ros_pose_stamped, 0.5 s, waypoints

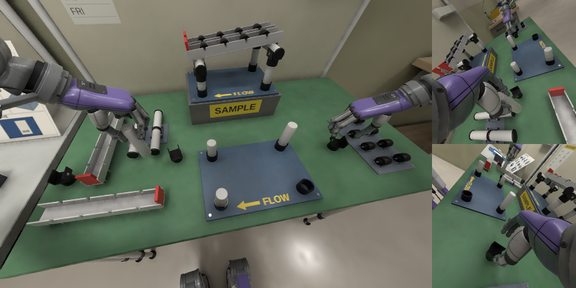R 384 -476 939, 0 1 -100, 40 92 1, 55, tips 15 12 125, 24 81 125, 6 82 126, -10 40 66. L 432 135 1017, 0 1 -100, -32 95 1, 20, tips 15 -27 124, 24 -59 126, 7 -64 125, -10 -43 56. Base. Head -11 52. Camera 169 -15 1276, 60 -12 -79, -20 -98 0
right_pose: {position: {x: 0.3841, y: -0.4761, z: 0.9395}, orientation: {x: -0.203, y: -0.979, z: -0.005, w: 0.001}}
right_gripper: {position: 0.0546}
right_thumb: {thumb_x: 0.0147, thumb_y: 0.0121, thumb_z: 0.1245}
right_index: {index_x: 0.0235, index_y: 0.0814, index_z: 0.1254}
right_middle: {middle_x: 0.0060, middle_y: 0.0819, middle_z: 0.1258}
right_ring: {ring_x: -0.0099, ring_y: 0.0403, ring_z: 0.0661}
left_pose: {position: {x: 0.4324, y: 0.1352, z: 1.0169}, orientation: {x: -0.161, y: 0.987, z: 0.004, w: 0.001}}
left_gripper: {position: 0.0197}
left_thumb: {thumb_x: 0.0148, thumb_y: -0.0268, thumb_z: 0.1242}
left_index: {index_x: 0.0240, index_y: -0.0593, index_z: 0.1258}
left_middle: {middle_x: 0.0066, middle_y: -0.0636, middle_z: 0.1252}
left_ring: {ring_x: -0.0100, ring_y: -0.0428, ring_z: 0.0555}
base: {forward: 0.0000, left: 0.0000, turn_left: 0.000}
head: {pan: -0.199, tilt: 0.913}

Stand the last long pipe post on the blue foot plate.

right_pose: {position: {x: 0.3870, y: -0.4847, z: 0.9333}, orientation: {x: -0.216, y: -0.976, z: 0.000, w: 0.000}}
right_gripper: {position: 0.0541}
right_thumb: {thumb_x: 0.0148, thumb_y: 0.0125, thumb_z: 0.1245}
right_index: {index_x: 0.0235, index_y: 0.0808, index_z: 0.1254}
right_middle: {middle_x: 0.0060, middle_y: 0.0812, middle_z: 0.1258}
right_ring: {ring_x: -0.0099, ring_y: 0.0403, ring_z: 0.0662}
left_pose: {position: {x: 0.3636, y: -0.0435, z: 1.0140}, orientation: {x: -0.095, y: 0.996, z: 0.002, w: -0.002}}
left_gripper: {position: 0.0048}
left_thumb: {thumb_x: 0.0167, thumb_y: -0.0414, thumb_z: 0.1203}
left_index: {index_x: 0.0222, index_y: -0.0511, index_z: 0.1230}
left_middle: {middle_x: 0.0064, middle_y: -0.0558, middle_z: 0.1223}
left_ring: {ring_x: -0.0099, ring_y: -0.0428, ring_z: 0.0554}
head: {pan: -0.201, tilt: 0.913}
